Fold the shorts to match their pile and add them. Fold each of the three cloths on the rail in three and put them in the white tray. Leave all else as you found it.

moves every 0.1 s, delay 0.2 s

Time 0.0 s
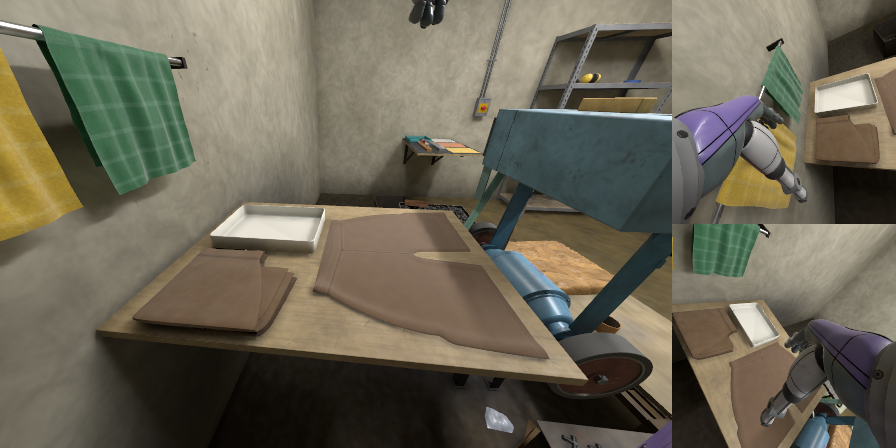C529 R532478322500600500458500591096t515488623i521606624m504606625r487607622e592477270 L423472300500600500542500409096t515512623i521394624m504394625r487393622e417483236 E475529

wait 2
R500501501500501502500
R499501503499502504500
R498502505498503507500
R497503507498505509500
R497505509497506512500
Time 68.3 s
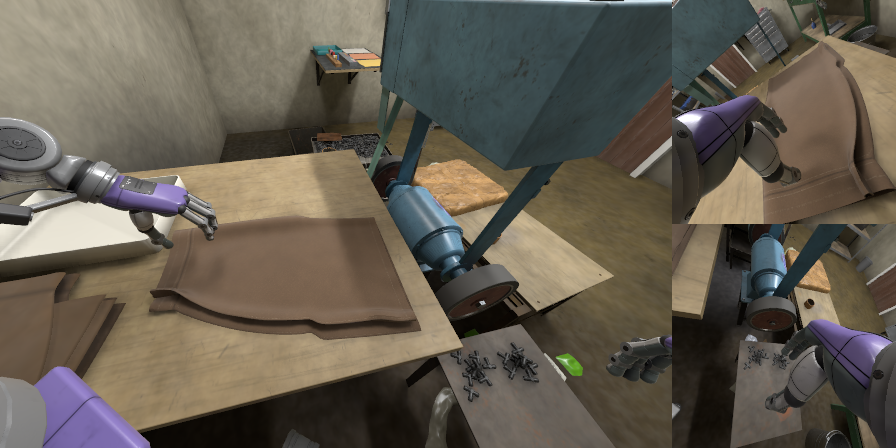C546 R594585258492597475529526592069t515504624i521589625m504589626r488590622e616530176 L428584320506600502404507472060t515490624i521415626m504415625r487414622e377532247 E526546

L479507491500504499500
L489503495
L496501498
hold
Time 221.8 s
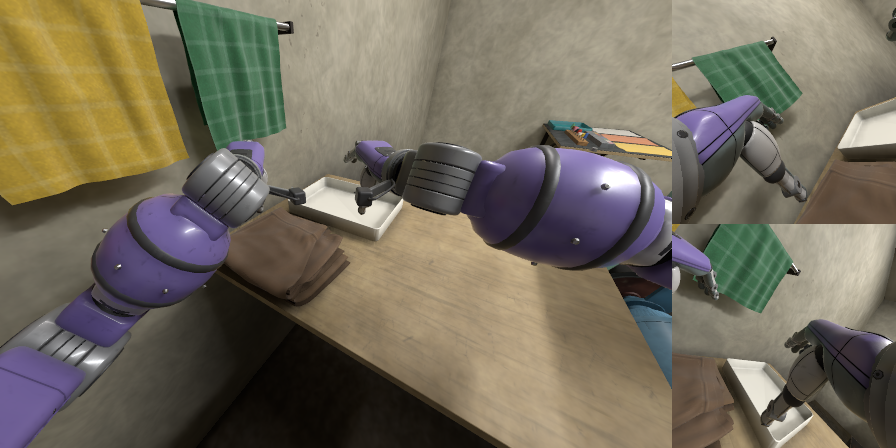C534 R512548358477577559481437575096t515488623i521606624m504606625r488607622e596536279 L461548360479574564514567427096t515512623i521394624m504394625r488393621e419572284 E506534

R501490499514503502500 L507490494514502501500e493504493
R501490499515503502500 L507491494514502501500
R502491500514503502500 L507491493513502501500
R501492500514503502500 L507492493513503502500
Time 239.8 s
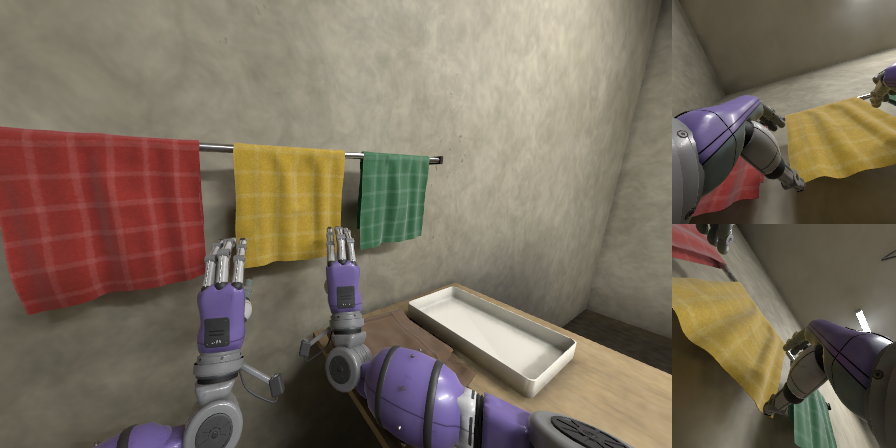C511 R499541373487465593505406465085t515499625i521598626m504600625r488601622e563574291 L459541349487465593495594535084t515501626i521403626m504400625r488400621e408591261 E500512

R497501523 L497500523
R497500522 L497500521499500500500
R497500518 L497500517
R498500512 L498500512
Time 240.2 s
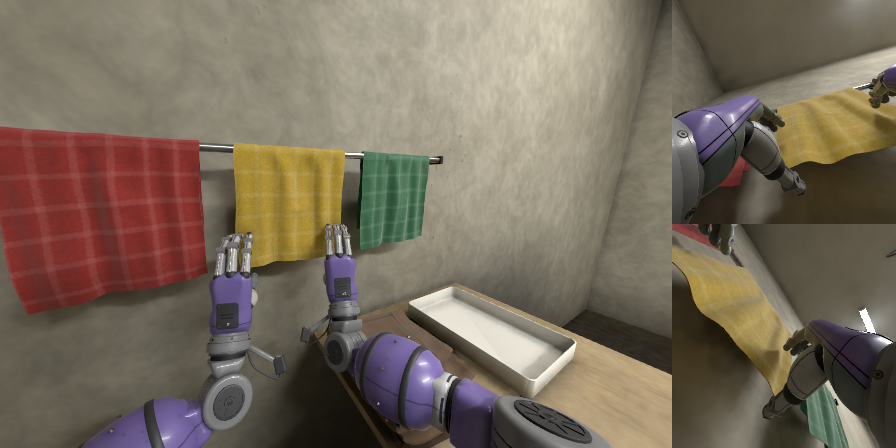C511 R498541383487466593504406466090t515495624i521599625m504599625r488600622e554571293 L458541359487465593495594534090t515506625i521401626m504401625r488400621e412590267 E500512

R499500506 L499501506
L500500502
hold
hold
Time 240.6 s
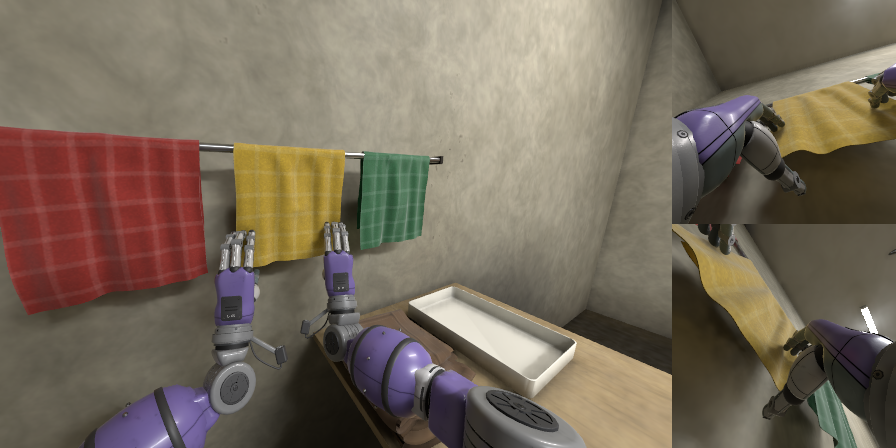C511 R497541388487466593504406466090t515495624i521599625m504599625r488600622e547569294 L457541363487466593495594534090t515506625i521401626m504401625r488400621e414589269 E500512

hold
hold
R500501500
hold
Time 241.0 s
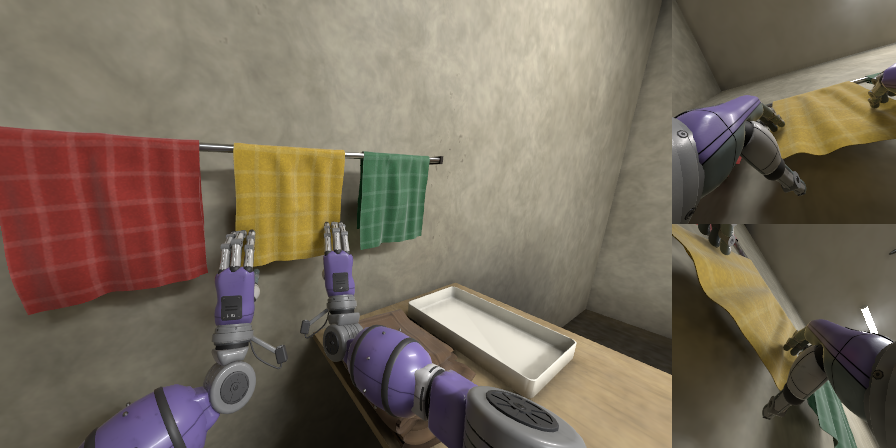C511 R497541388487466593504406466090t515495624i521599625m504599625r488600622e547569294 L457541363487466593495594534090t515506625i521401626m504401625r488400621e414589269 E500512

hold
hold
hold
hold
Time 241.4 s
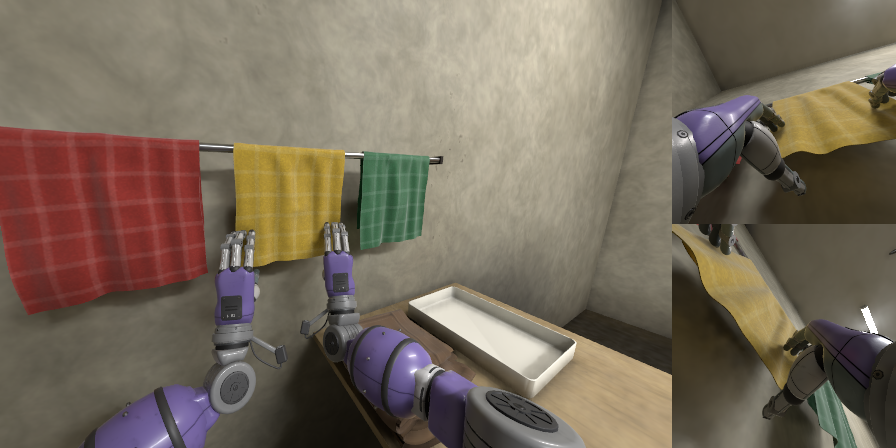C511 R497541388487466593504406466090t515495624i521599625m504599625r488600622e547569294 L457541363487466593495594534090t515506625i521401626m504401625r488400621e414589269 E500512

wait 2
Rt500503500i500496500m500497500r500498500 Lt500498500i500502500m500503500r500504500
Rt500509500i500490500m500491500r500492500 Lt500492500i500507500m500509500r500509500
Rt500511500i500487500m500488500r500489500 Lt500489500i500510500m500512500r500512500
Rt500511500i500488500m500488500r500489500 Lt500490499i500509499m500512500r500512500
Rt500510500i500487500m500488500r500489500 Lt500490500i500509500m500512500r500512500
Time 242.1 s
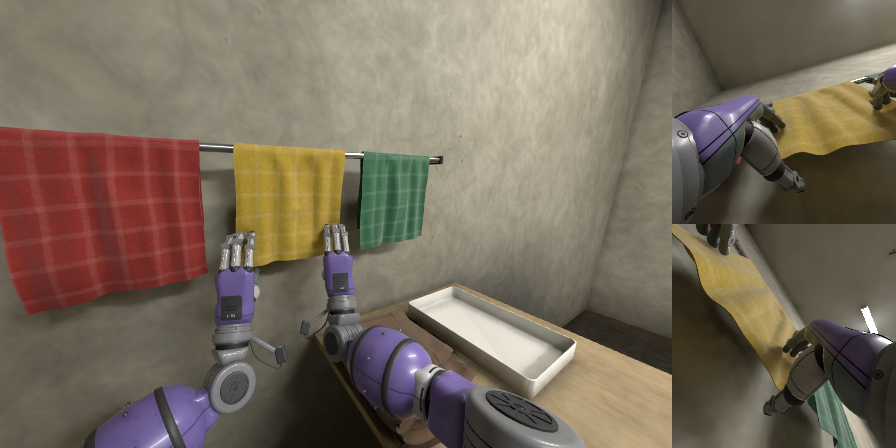C511 R497541388487466593504406466077t515501625i521592625m504593625r488595622e547569294 L457541363487466593495594534079t515500625i521406626m504407625r488406621e414589269 E500512

Rt500511500i500488500m500488500r500489500 Lt500489500i500510500m500512500r500512500
Rt500510500i500495500m500494500r500488500 Lt500489500i500511500m500505500r500506500
Rt500508500i500496500m500495500r500495500 Lt500491500i500505500m500505500r500505500
Rt500502500m500497500r500496500 Lt500498500i500505500m500503500r500503500
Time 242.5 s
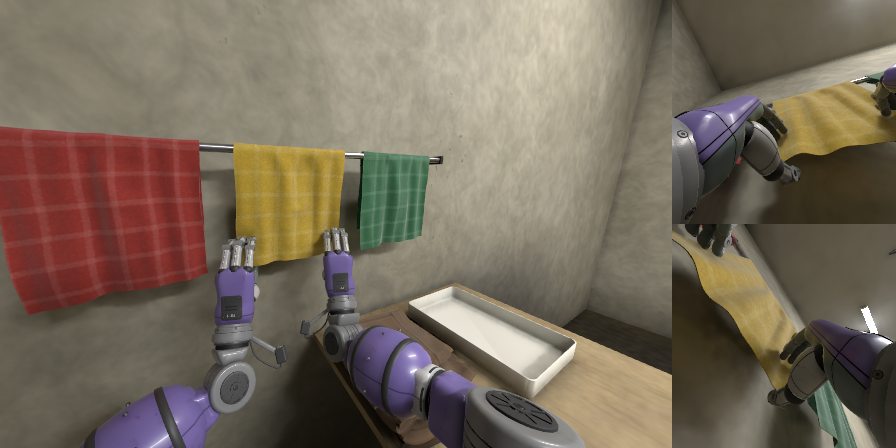C511 R497541388487466593504406466048t515514625i521576625m504578625r488581622e547569294 L457541363487466593495594534052t515487625i521419626m504422625r488421621e414589269 E500512

Ri500499500m500499500r500496500 Lt500502500i500501500m500501500r500503500
Rt501511498i500492499m500496499r500492500 Lt500494499i500506499m500502499r500506500
Rt502522495i500487498m500493498 Lt500498500i500502500m500501500r500501500
Rt501519496r500495500 Lt500494499i500504499m500502499r500504500
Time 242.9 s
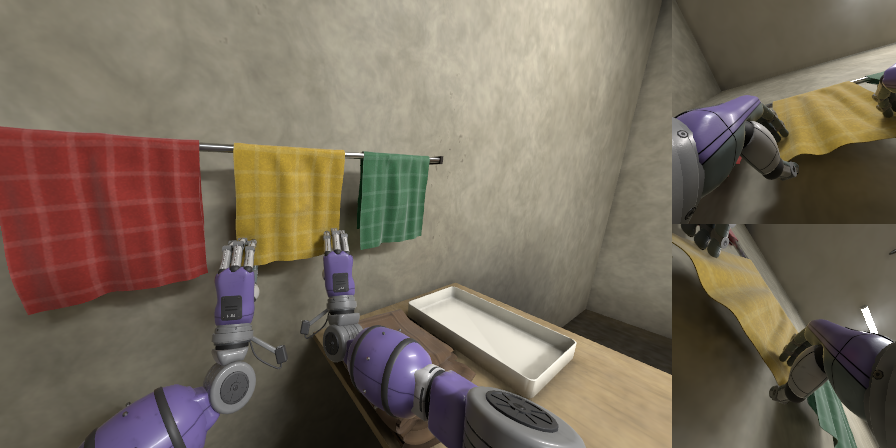C511 R497541388487466593504406466041t515518625i521574625m504575625r488574622e547569294 L457541363487466593495594534044t515483625i521425626m504425625r488425621e414589269 E500512

Rt500508498i500495499m500495499r500495500 Lt500501500i500499500m500500501r500497500
Rt499498501i500499500m500497500r499495500
Rt499494502i500501501m500498501r499495500
Rt500493502i500502501
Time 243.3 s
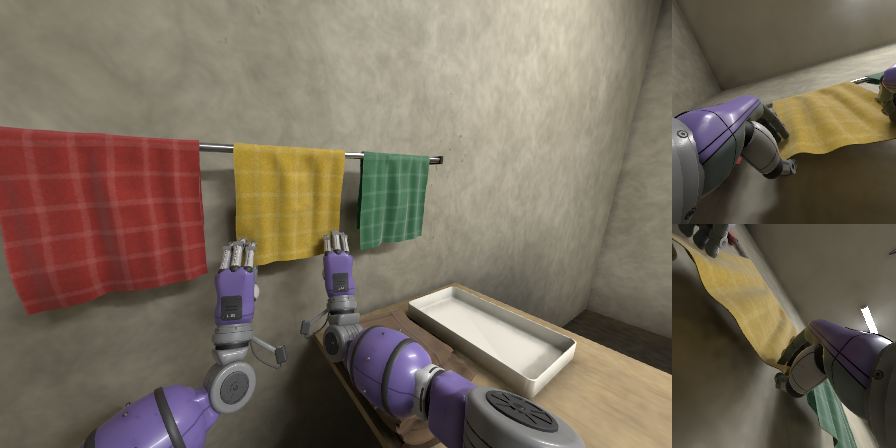C511 R497541388487466593504406466013t516537621i521562623m504568623r488566622e547569294 L457541363487466593495594534037t515479624i521428625m504426625r488427622e414589269 E500512

Rt500494502r500497500
Ri500501501 Lm500500499
hold
hold
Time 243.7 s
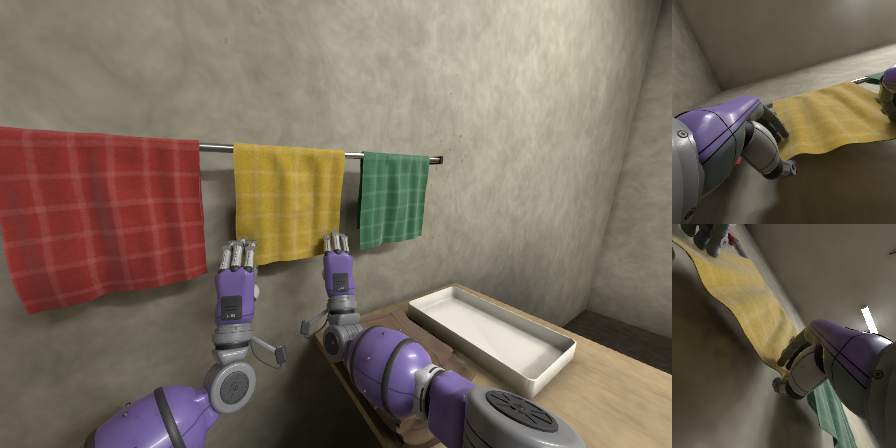C511 R497541388487466593504406466021t515529624i521564625m504566624r487561622e547569294 L457541363487466593495594534039t515480624i521426625m504426626r488425622e414589269 E500512

Rm500499501r500499500
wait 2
Rt500505499i500497499m500498499r500499500 Lt500496500i500504500m500504500r500504500
Rt501515496i500491497m500495498 Lr500505500
Rt502525491i500486495m500492497 Lt500496500i500504500m500504500
Rt503525490i499486495m500492497r500499500 Lt500496500i500504500m500504500r500505500
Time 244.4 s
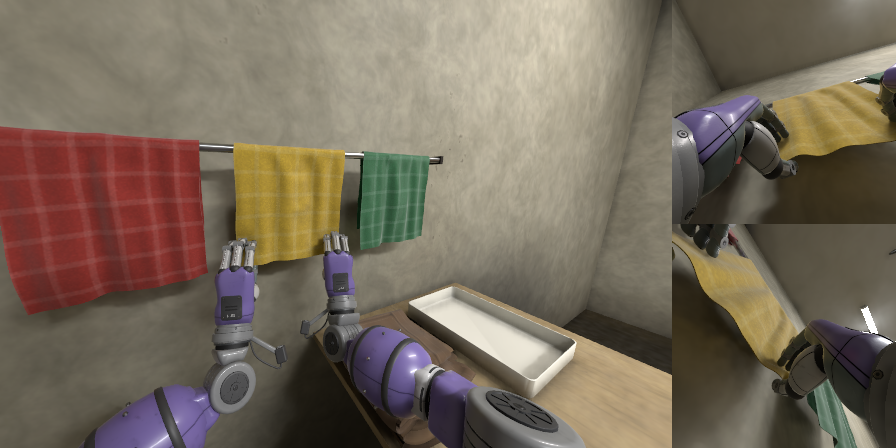C511 R497541388487466593504406466020t515529624i521564625m504565625r487560622e547569294 L457541363487466593495594534038t515479624i521427625m504426625r488426622e414589269 E500512

Rt502516493i499490497m500494498r500498500 Li500504500m500504500r500505500
Ri499489496m500496499r500497500 Lt500497500i500504500m500504500r500505500
Rt503515493i500487496m500497500r500497500 Lt500497500i500505500m500504500r500505500
Rt503516493m500496500r500497500 Lt500496500i500505500m500504500r500505500
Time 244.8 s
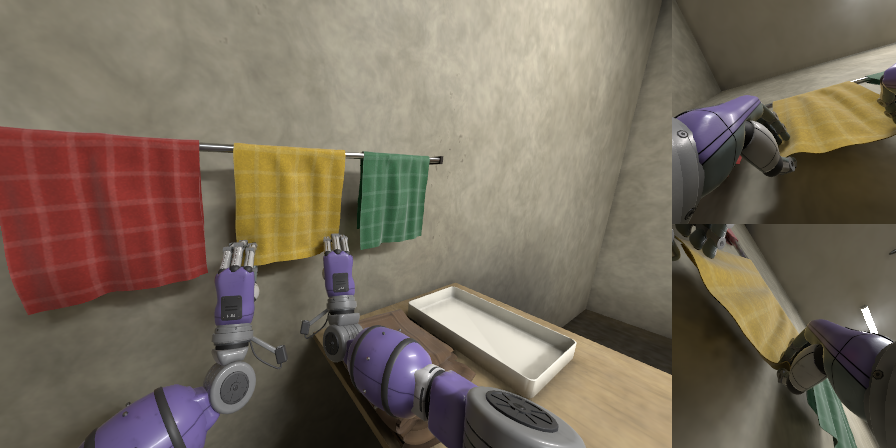C511 R497541388487466593504406466000t516545620i520557623m504556622r487559622e547569294 L457541363487466593495594534027t515474624i521433625m504432625r488433622e414589269 E500512

Ri499486495r500497500 Lt500496500i500505500m500504500r500505500
Rt502518492i499485494m500495499r500497500 Lt500496500i500505500m500504500r500505500
Ri499484494r500497500 Lt500496500i500505500m500504500r500505500
Rt503519491 Lt500496500i500505500m500504500r500505500
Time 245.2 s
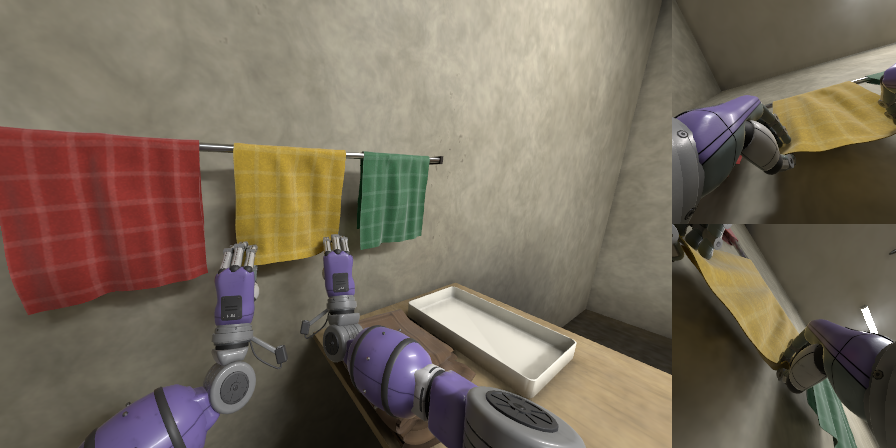C511 R497541388487466593504406466000t516545620i521556624m504554623r487555622e547569294 L457541363487466593495594534017t515470624i521439625m504437625r488439622e414589269 E500512

Ri498484494m501495498r500498500 Lt500496500i500505500m500504500r500505500
Rt503520490i498484493m501494498 Lt500496500i500505500m500504500r500505500
Ri498483493r500498500 Lt500496500i500505500m500504500r500505500
Rt503521490 Lt499496500i500506499m500504500r500505500
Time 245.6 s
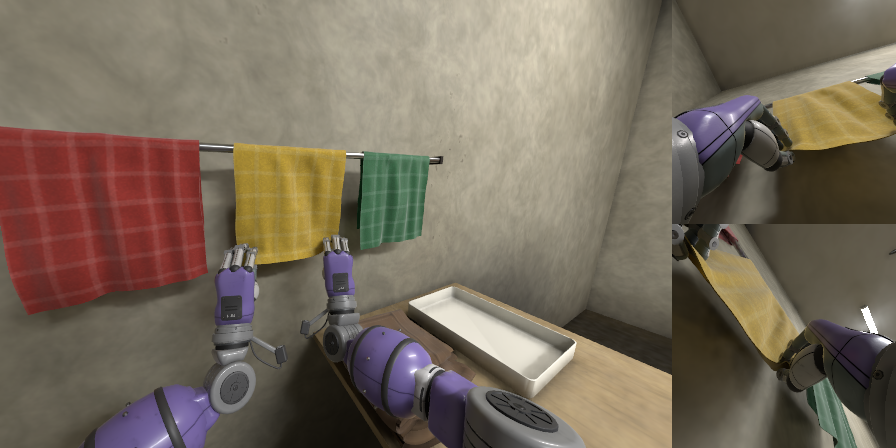C511 R497541388487466593504406466000t516545621i522555625m504553623r487552622e547569294 L457541363487466593495594534007t515466624i521445626m504442625r488445622e414589269 E500512

Lt499496500i500506499m500505500r500505500
Rm500494497 Lt500495500m500505500
Rt503522489i499482492r500499500 Lt500494500m500505500
Rm500493497 Lt501496499i500502499m500505500
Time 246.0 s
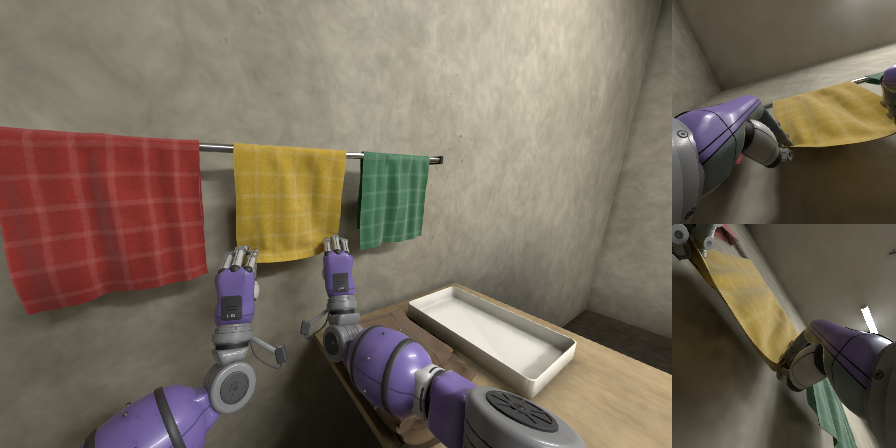C511 R497541388487466593504406466000t515545621i521554625m505553624r487550622e547569294 L457541363487466593495594534000t515463625i521449626m504447625r488451622e414589269 E500512

Lt502486495i499508497m500503498
Lt503474489i498514494m500506496
Lt505463482i497520490m501508494
Lt504464483i496519491
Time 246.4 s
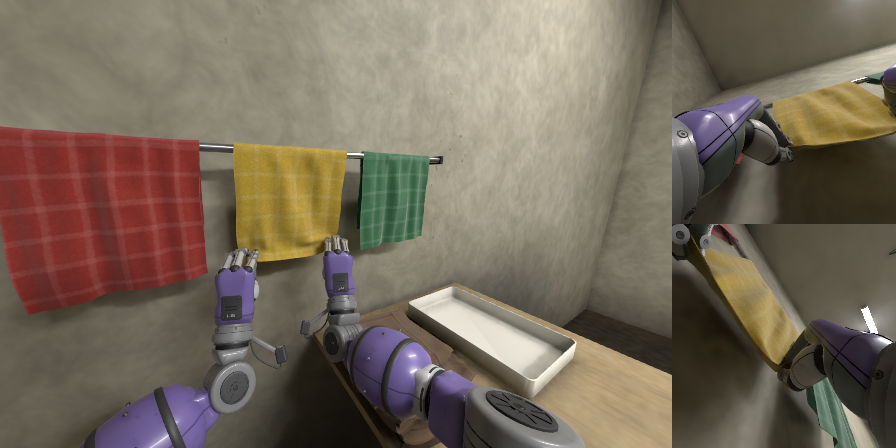C511 R497541388487466593504406466000t514545622i518555625m503552624r487549622e547569294 L457541363487466593495594534000t514463626i521451625m504451626r488453622e414589269 E500512

Li494516492m501508496
Li496517491
Li497518491
hold
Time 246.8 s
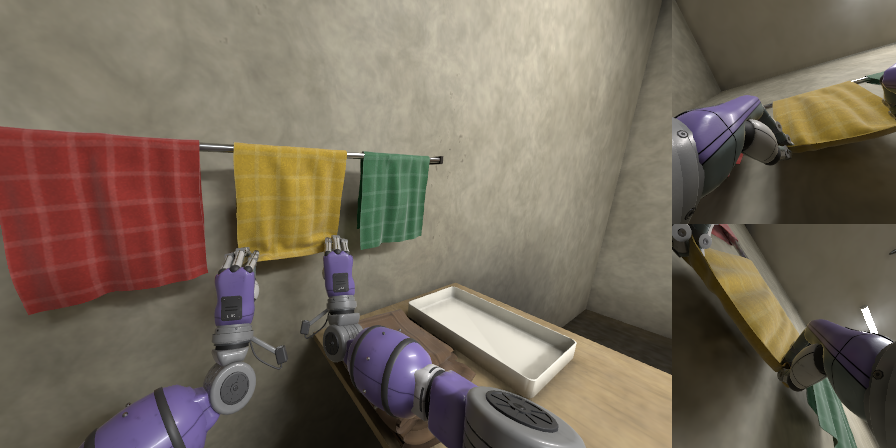C511 R497541388487466593504406466000t514545622i518555625m503552624r487549622e547569294 L457541363487466593495594534000t512459624i522453625m504450625r488453622e414589269 E500512

hold
hold
hold
hold
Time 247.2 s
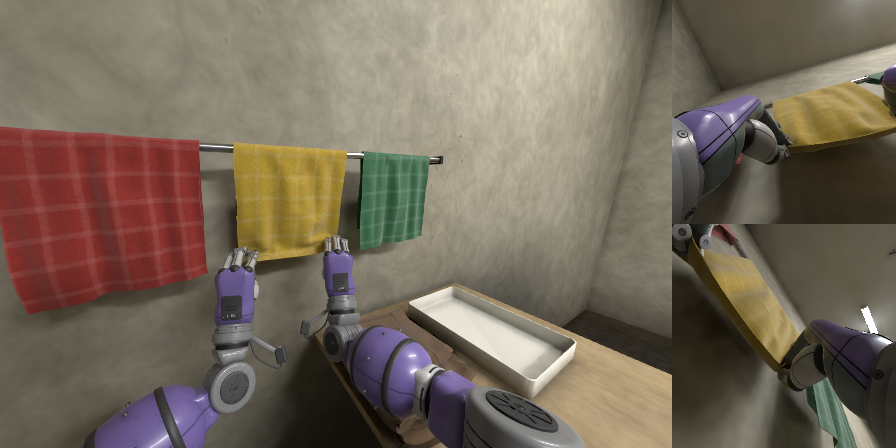C511 R497541388487466593504406466000t514545622i518555625m503552624r487549622e547569294 L457541363487466593495594534000t511457624i521453625m503449626r488453622e414589269 E500512

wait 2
R502496496499501500500 L501496496499500500500
R503491490498501500500 L502491492498500500500e493497497
R505485484496501500500 L503484488497501500500
R507480480495501500500e536497498 L504480485496501499500
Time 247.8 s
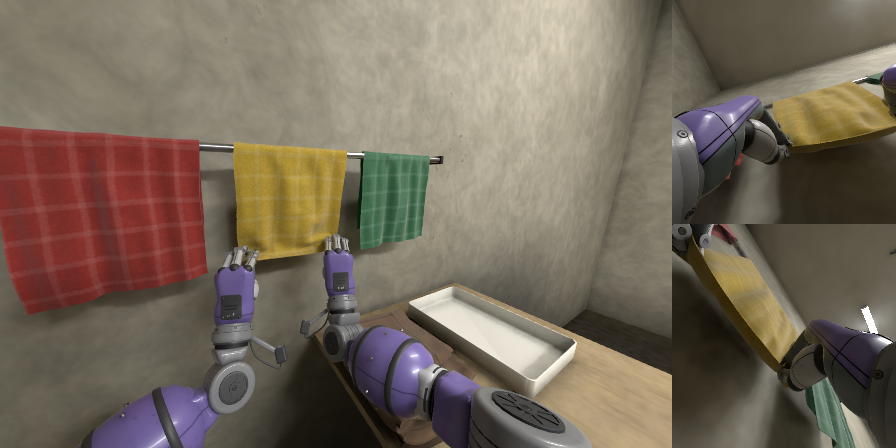C511 R497540386488467594504406467000t514545622i518555625m503552624r487549622e549569294 L457540362487467593495594533000t511457624i521453625m503449626r488453622e414589269 E500512

R508476478495501499500 L505477483495501499500
R507474478495500499500 L505475483494501500500
R507474479495500499500 L505475485494501500500
R507474481495501499500 L504475488495501499500
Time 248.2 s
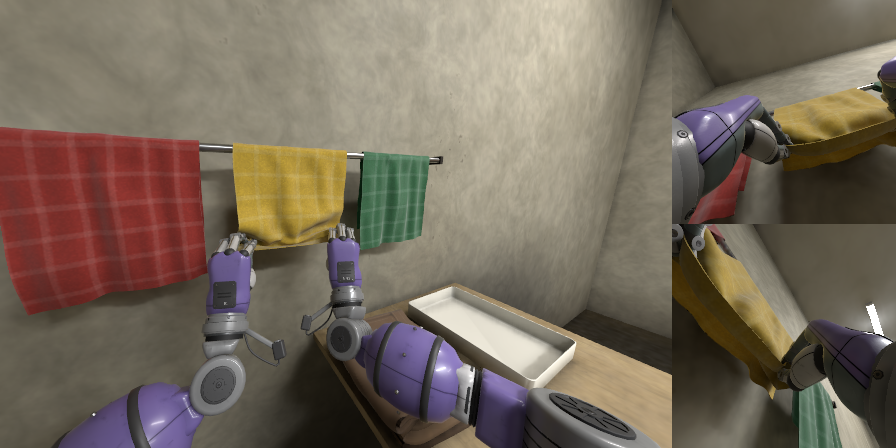C511 R500532378489474596503403474000t514545622i518555625m503552624r487549622e563569293 L459531356488473596497596526000t511457624i521453625m503449626r488453622e410587267 E500512

R507473483495501499500 L504473490495501499500e496490506
R507472484495501500500 L504472491495501499500e496486508
R508471485495501500500 L503472493494501499500
R508471487494500499500e514484500 L503471495493501499500
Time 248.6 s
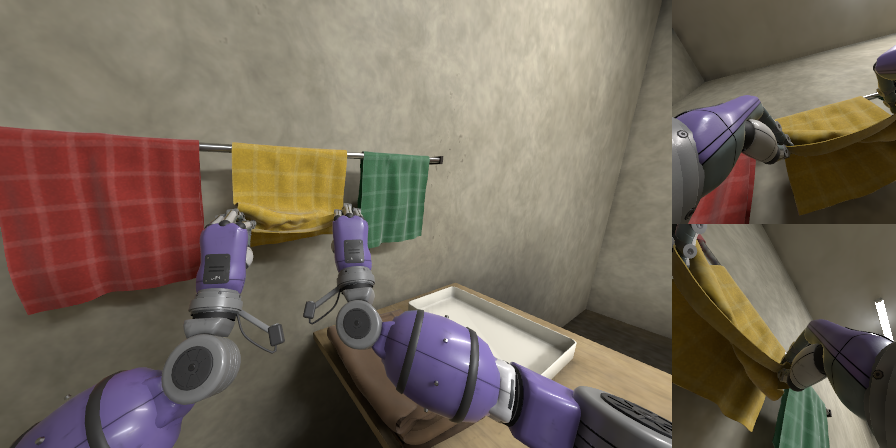C511 R503521370490482598502402482000t514545622i518555625m503552624r487549622e572567291 L461520351490481598498598519000t510457624i521453624m503448626r488453622e409585268 E500512

R508470487493500499500e512481501 L505470494493500500500
R508470488493500499500e512480500 L504470495494500500500t508470485
R507469489494500499500e508478501 L505469496494501500500
R507469489494501500500e507477501 L505469497493501499500
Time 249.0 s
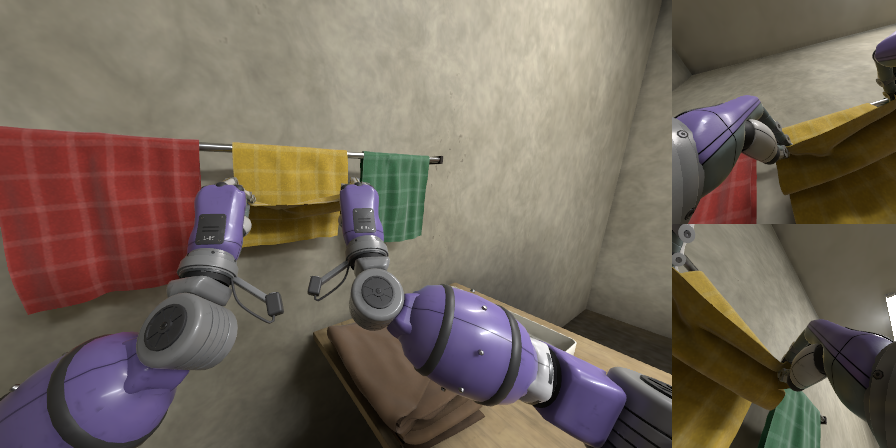C511 R507509365490491599501400492000t514545622i518555625m503552624r487549622e578560291 L463508349490491599499600509000t510457624i521453624m503448627r488453622e409578273 E500512

R508468490493501500500 L506467497493500499500
R508468491493500499500 L506468498493500500500
R508467492493500499500 L506468499493500500500
R506470494494500500500e503474499 L505471500494500499500e509470514
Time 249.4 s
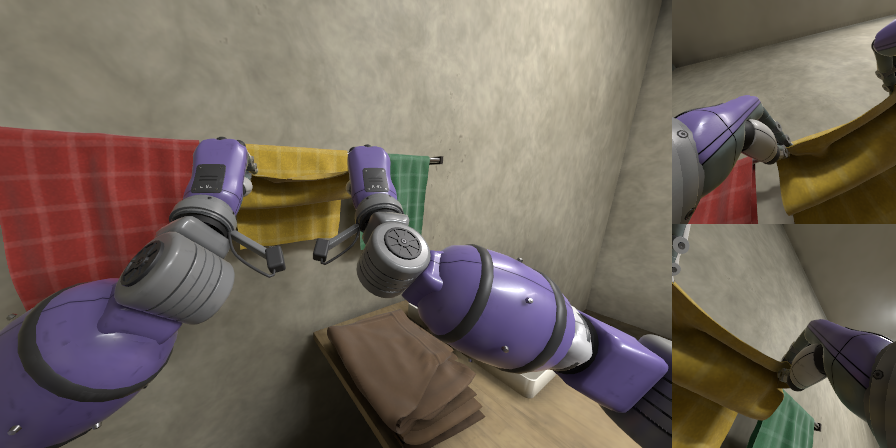C511 R510496360491501600500400501000t514545621i517555625m503552624r487549622e581551291 L465495348491501600500600499000t510457624i521453624m503447627r488453622e411567280 E500512

R505476496495500500500 L503475501495500499500
R504482498496500499500 L502481501
R502491499 L502491501499501500500
hold
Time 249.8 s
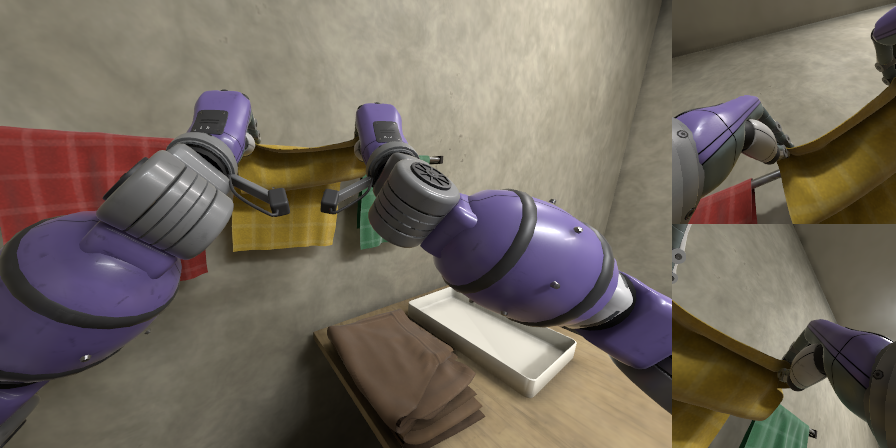C511 R512484358491509599499400509000t514545621i517555625m503552624r487549622e583540291 L467484348491509599501600491000t510457623i521453624m503447627r488453622e415555287 E500512

R500500500
hold
hold
hold
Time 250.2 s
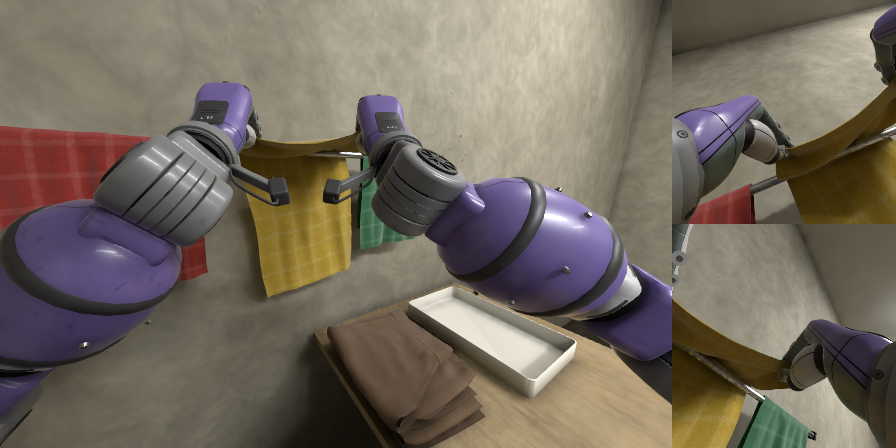C511 R513483358491511599499401510000t514545621i517555625m503552624r487549622e583538291 L468483348492510599501600490000t510457623i521453624m503447627r488453622e416553287 E500512

hold
L500500500499500500500
hold
hold
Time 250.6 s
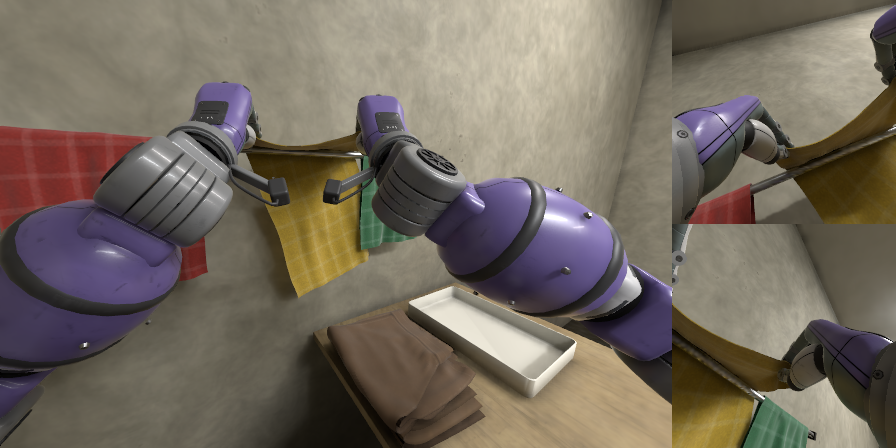C511 R513483358491510599499401510000t514545621i517555625m503552624r487549622e583538291 L467483348492510599501600490000t510457623i521453624m503447627r488453622e416553287 E500512

hold
hold
hold
hold
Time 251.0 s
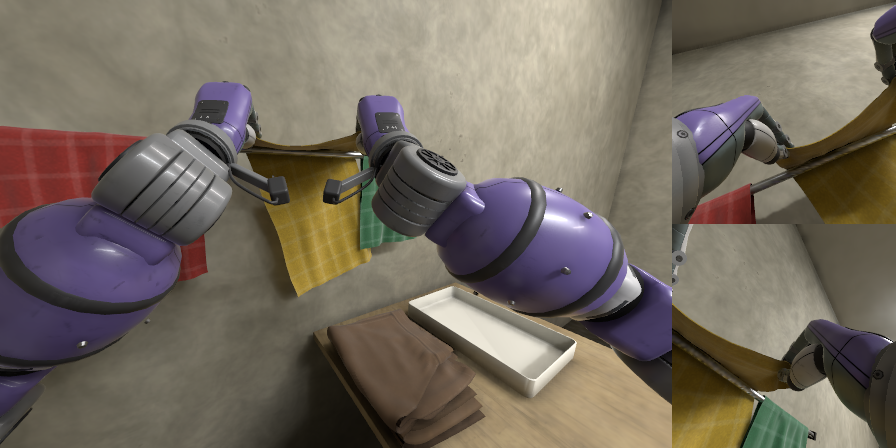C511 R513483358491510599499401510000t514545621i517555625m503552624r487549622e583538291 L467483348492511599501599489000t510457623i521453624m503447627r488453622e416553287 E500512

hold
hold
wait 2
L500500499500499500500
R499500499500498500500 L500500495500497500500
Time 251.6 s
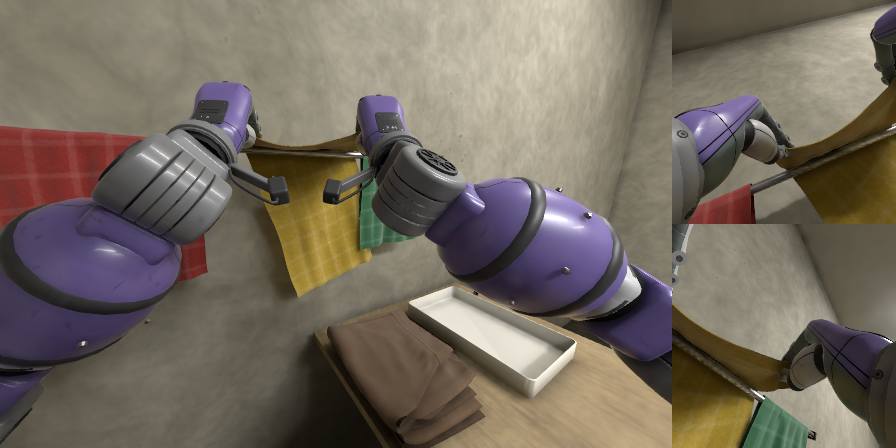C511 R513483358491510599499401510000t514545621i517555625m503552624r487549622e583538291 L468483348492511599501599489000t510457623i521453624m503447627r488453622e416553287 E500512

R499500499500496500500 L501500490500496500500
R498500498500493500500 L503500483500493500500
R496499497500491500500 L504500478500491500500
R496500497500490500500 L505499476500490500500
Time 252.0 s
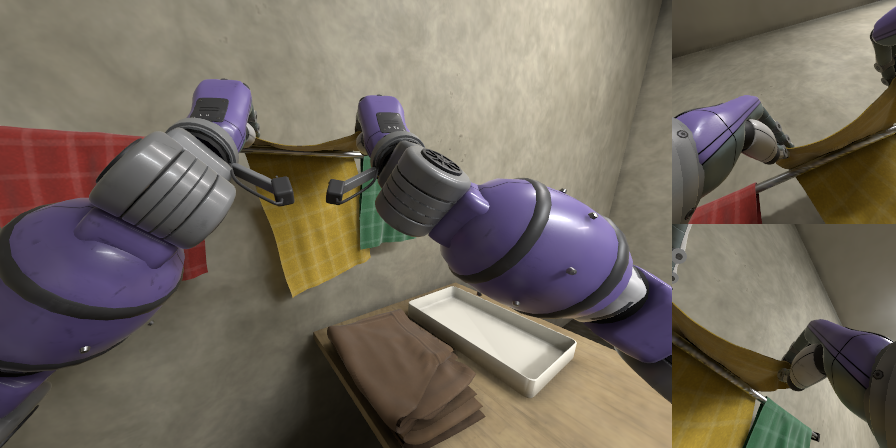C511 R512483358487510599498401510000t514545621i517555625m503552624r487549622e584539291 L467483345487511599501599489000t510457623i521453624m503447627r488453622e417552288 E500512

R496500497500490500500 L503500477500490500500e513488506
R497500498500492500500 L503500481500491500500
R497500498500494500500 L502500486500493500500
hold
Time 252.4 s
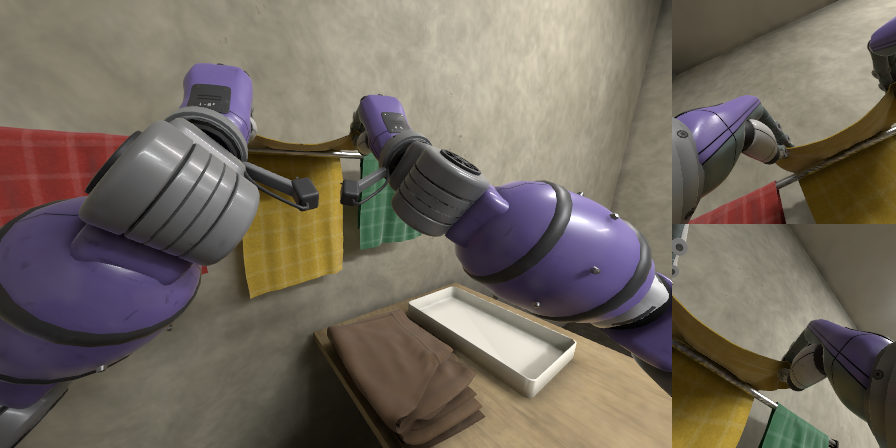C511 R510483356473510596497401510000t514545621i517555625m503552624r487549622e587540289 L469483335473510596503599490000t510456623i521453624m503447627r488453622e422550291 E500512

R500500500500499500500 L500500498
hold
hold
hold
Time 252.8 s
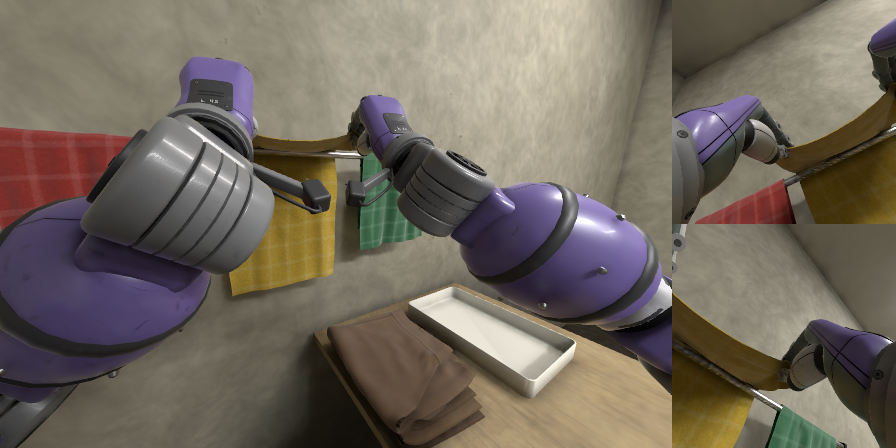C511 R509483356469510595496401510000t514545621i517555625m503552624r487549622e588541289 L469483332469510595503599490000t510456623i521453624m503447627r488453622e424548292 E500512

hold
hold
hold
hold
hold
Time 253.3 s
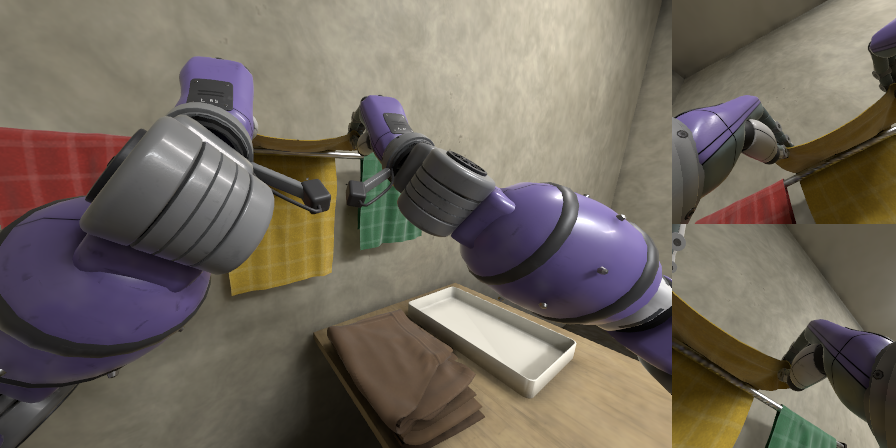C511 R509483356469510595496401510000t514545621i517555625m503552624r487549622e588541289 L469483332469510595503599490000t510456623i521453624m503447627r488453622e424548292 E500512

hold
hold
B497502497
B490507490
B479515481
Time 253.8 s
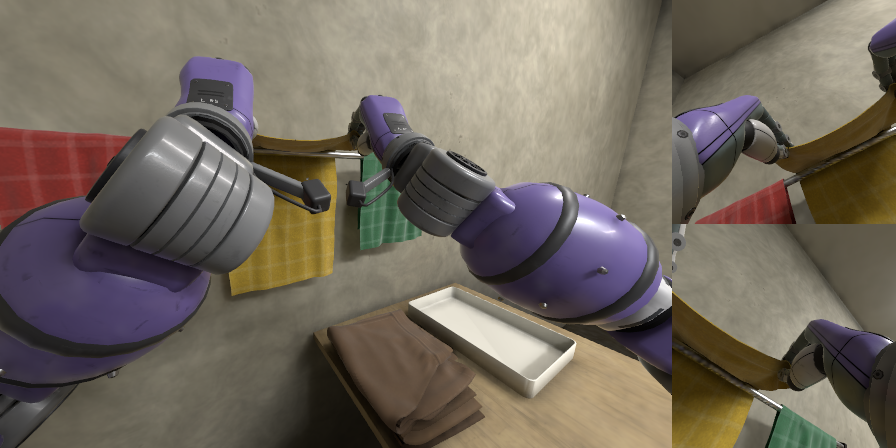C511 R509483356469510595496401510000t514545621i517555625m503552624r487549622e588541289 L469483332469510595503599490000t510456623i521453624m503447627r488453622e424548292 E500512

B469522473
B460528465
R498499497500500500500 B454532459
B451535456
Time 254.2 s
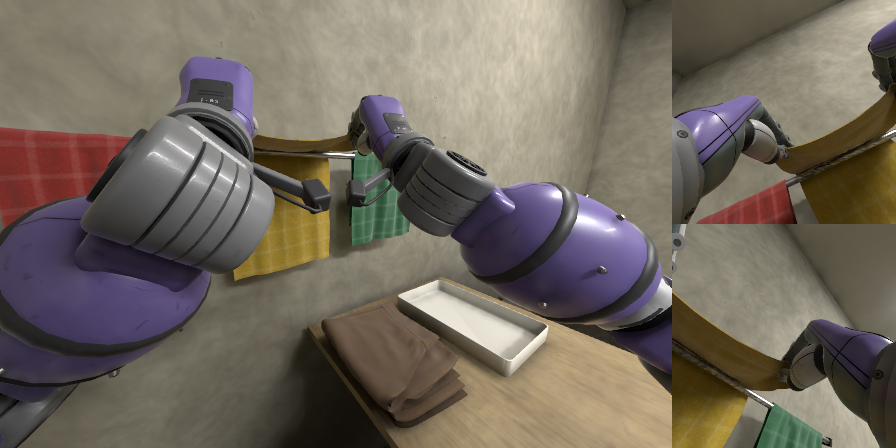C511 R509483356469510595497401510000t514545621i517555625m503552624r487549622e588541292 L469483333469510595503599490000t510456623i521453624m503447627r488453622e424548293 E500512

R499499499 B451536456
B451536455
B454534458
R500500500 B460529464
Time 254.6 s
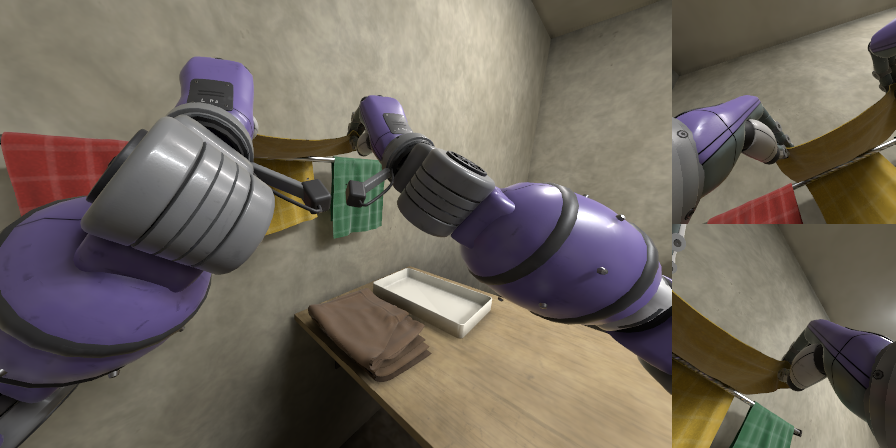C511 R509483356469510594497401510000t514545621i517555625m503552624r487549622e588541293 L469483332469510595503599490000t510456623i521453624m503447627r488453622e424548293 E500512

B467523471
B477516479
B487509488
hold
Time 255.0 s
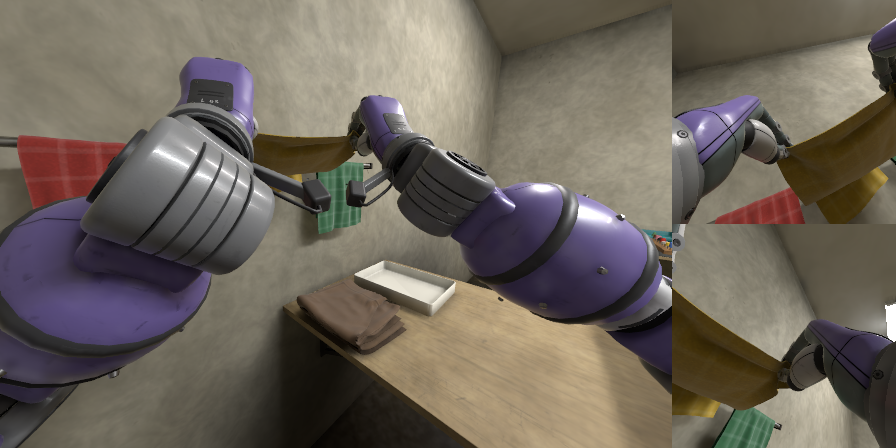C511 R509483356469510595497401510000t514545621i517555625m503552624r487549622e588541291 L469483332469510595503599490000t510456623i521454624m503447627r488453622e425548293 E500512

hold
hold
hold
hold
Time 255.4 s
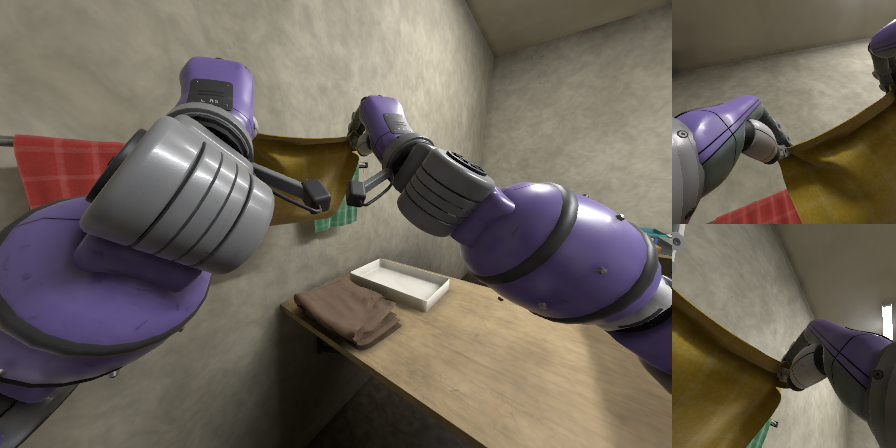C511 R509483356469511595497401510000t514545621i517555625m503552624r487549622e587541288 L469483332469510595503599490000t510456623i521454624m503447627r488453622e424548291 E500512

hold
hold
hold
hold
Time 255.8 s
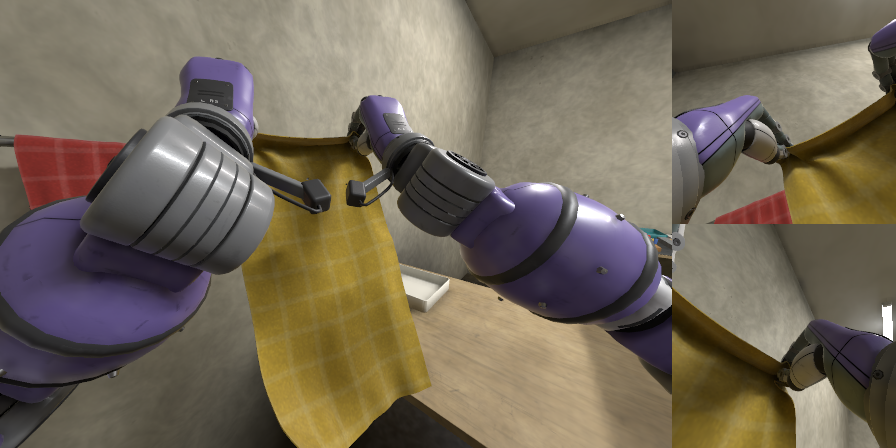C511 R509483356469510595497401510000t514545621i517555625m503552624r487549622e588541289 L469483332469510595503599490000t510456623i521454624m503447627r488453622e424548292 E500512

hold
hold
hold
hold
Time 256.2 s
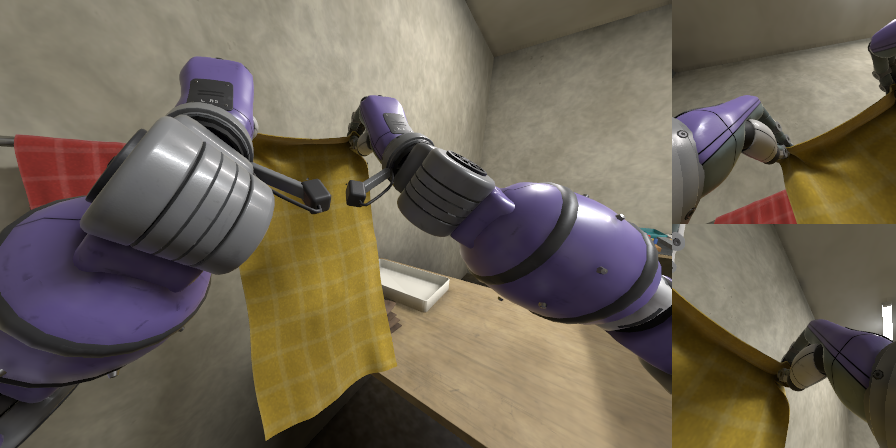C511 R509483356469510595497401510000t514545621i517555625m503552624r487549622e588541289 L469483332469510595503599490000t510456623i521454624m503447627r488453622e424548292 E500512

hold
hold
hold
hold
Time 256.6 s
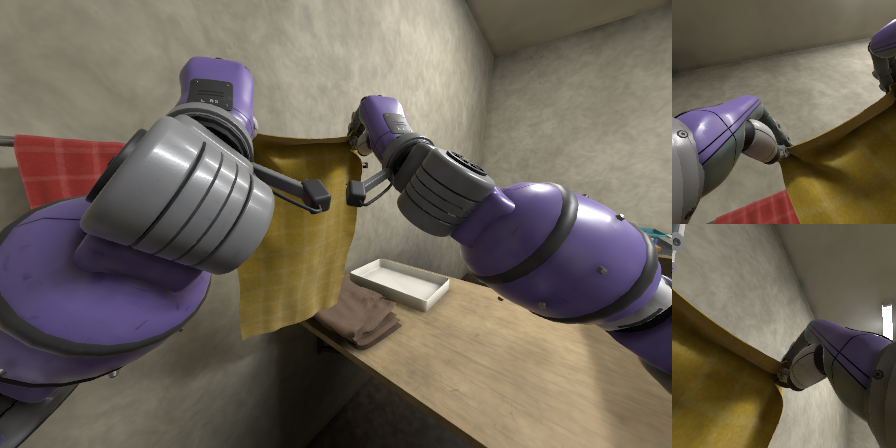C511 R509483356469510595497401510000t514545621i517555625m503552624r487549622e588541289 L469483332469510595503599490000t510456623i521454624m503447627r488453622e424548292 E500512

R500499501500501500500 L498499504500501500500
R499498502499503500500 L495498508499503500500
R498497503499504500500 L492497514499504500500
R497496503498505500500 L491496517499505500500
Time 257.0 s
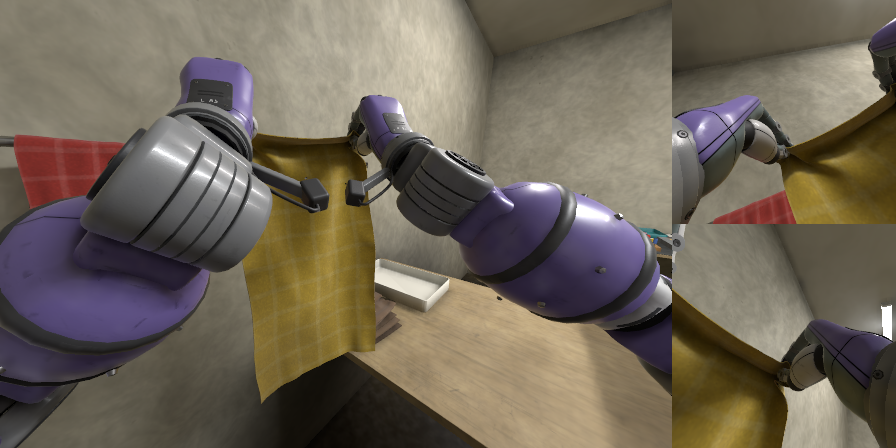C511 R509483356470511595497401510000t514545621i517555625m503552624r487549622e587541289 L468483334470511595503599490000t510456623i521454624m503447627r488453622e424548292 E500512

R497495504498506500500 L490495519498506500500
R496495504498506500500 L489495520498506500500
R495494504498506499500 L490495521498506499500e487500494
R496495503498506499500 L490495521498506499500
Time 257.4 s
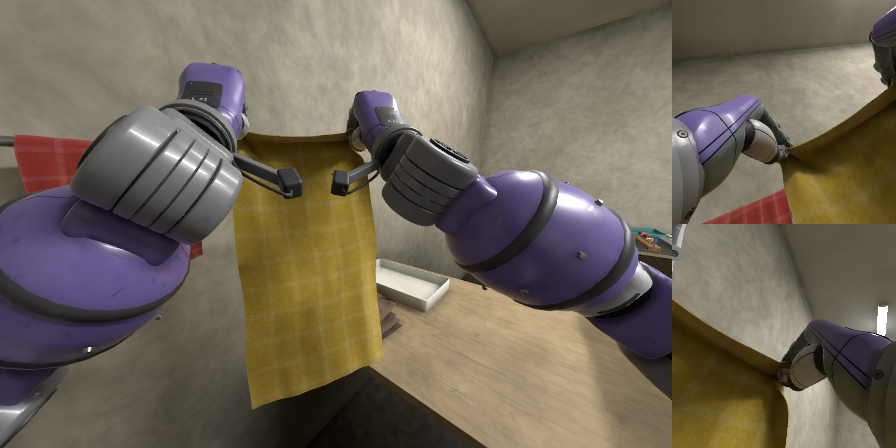C511 R508481358477513597498401513000t514545621i517555625m503552624r487549622e584538290 L465481341477513596502599487000t510456623i521454624m503447627r488453622e420549290 E500512

R496495503498506500500 L491494521499507500500
R495495503498506500500 L491495521499507500500
R494495504498507500500 L491495522498506500500
R494494504498507500500 L492495522498506500500
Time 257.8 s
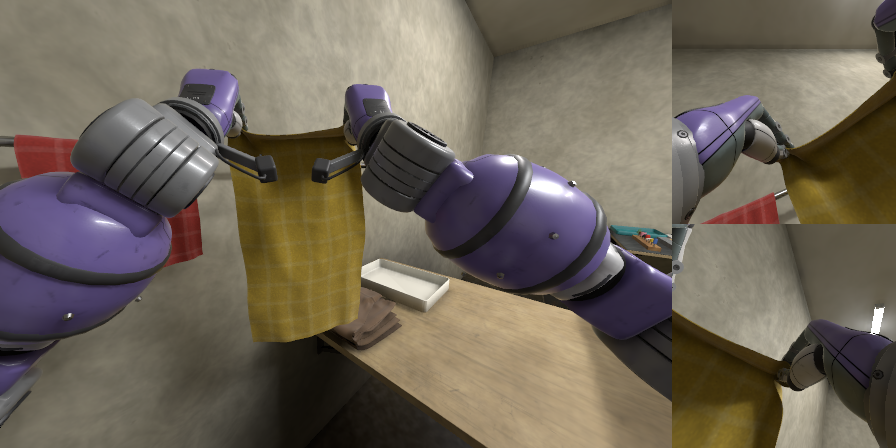C511 R507479359486516598499401516000t514545621i517555625m503552624r487549622e579535292 L461479350486516598501599484000t509456623i521454624m503447627r488453622e416549288 E500512

R494494504498507500500 L492494522499506500500
R493495503498506500500 L492495522499507500500
R492495503498506499500 L493495522498507500500
R493495504498506499500e486488501 L494495521498506499500
